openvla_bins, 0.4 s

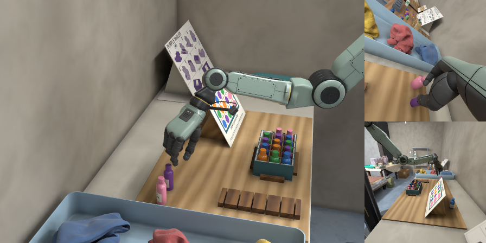R -4 113 1438, -13 86 50, -68 28 -67, 16, tips 20 32 148, 20 81 150, 8 53 89, -13 48 80. Base. Camera 908, 0 -89 -46

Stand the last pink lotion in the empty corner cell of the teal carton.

90 147 105 131 120 127 35 128 128 128 128 128 128 128 128 128 128 128 128 128 128 128
